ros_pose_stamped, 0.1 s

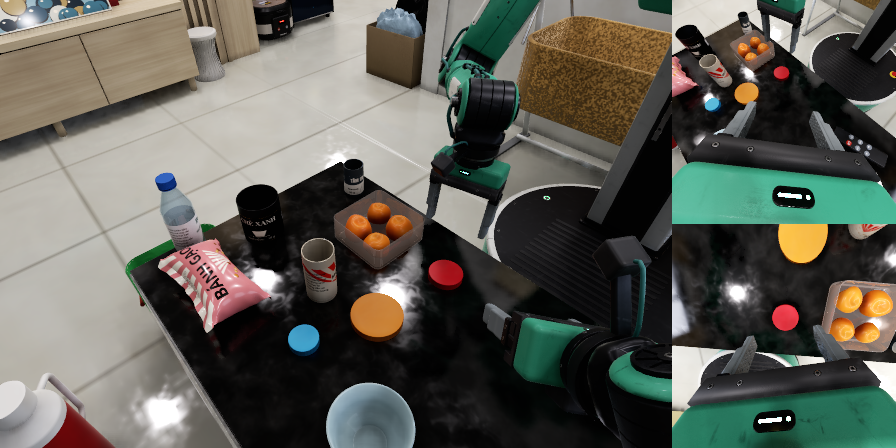R 481 -149 154, 13 3 -99, 26 -97 0, 85. L 657 72 260, -50 -58 -64, -65 74 -15, 80. Camera 974 143 654, -45 -58 -68, -76 64 -4
right_pose: {position: {x: 0.4805, y: -0.1490, z: 0.1542}, orientation: {x: -0.990, y: -0.128, z: -0.064, w: 0.007}}
right_gripper: {position: 0.0850}
left_pose: {position: {x: 0.6573, y: 0.0716, z: 0.2603}, orientation: {x: 0.290, y: -0.859, z: 0.213, w: 0.365}}
left_gripper: {position: 0.0800}

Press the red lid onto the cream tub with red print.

right_pose: {position: {x: 0.4802, y: -0.1488, z: 0.1354}, orientation: {x: -0.990, y: -0.128, z: -0.064, w: 0.006}}
left_pose: {position: {x: 0.6574, y: 0.0717, z: 0.2412}, orientation: {x: 0.290, y: -0.859, z: 0.213, w: 0.365}}
